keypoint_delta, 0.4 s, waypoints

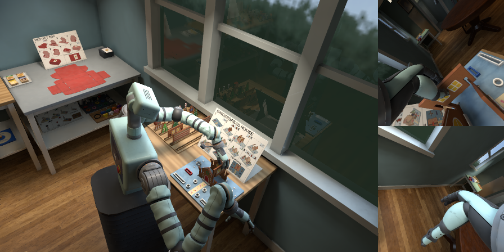R 262 1020 599, 0 100 0, 93 0 -35, 81, tips 13 -10 103, 18 89 104, 3 90 105. L 242 1132 1019, 3 100 -3, -67 4 75, 3, tips 12 -32 105, 18 -47 106, 3 -48 106. Base. Camera 1297, 3 64 77, 100 -5 0

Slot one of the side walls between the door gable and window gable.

R500500500 L500541500504499496498499503t500491497i499505498m500503499 B500500500
